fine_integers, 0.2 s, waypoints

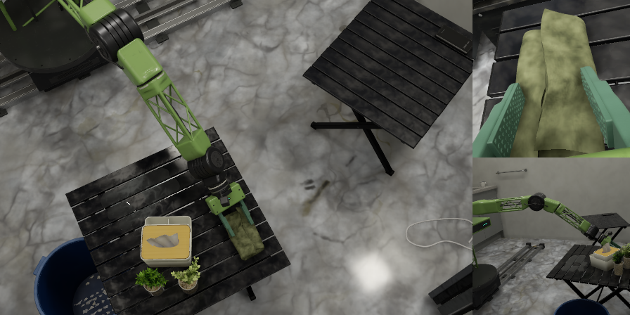R 1315 214 520, 82 5 -57, 6 -100 0, 61. Camera 1805 -63 2257, -37 20 -91, 50 87 -1
131482,21405,51966,-27564,-841,-14473,6119

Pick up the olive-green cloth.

131446,21398,52122,-27602,-859,-14394,6182
